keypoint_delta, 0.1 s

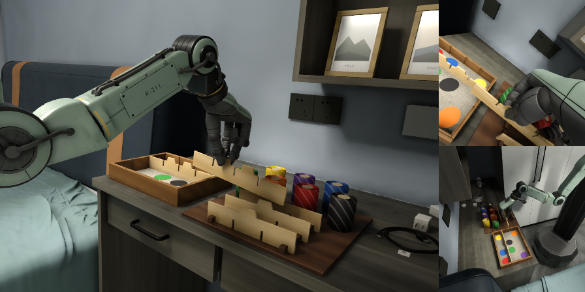R 22 186 741, 4 100 4, 63 -5 77, 0, tips 19 47 149, 31 66 150, 8 65 150, -13 49 72. Camera 311, 1 21 98, 100 -6 0

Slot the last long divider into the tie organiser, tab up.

R457499532499500502499500502t501509497i499496498m500494498r500501497
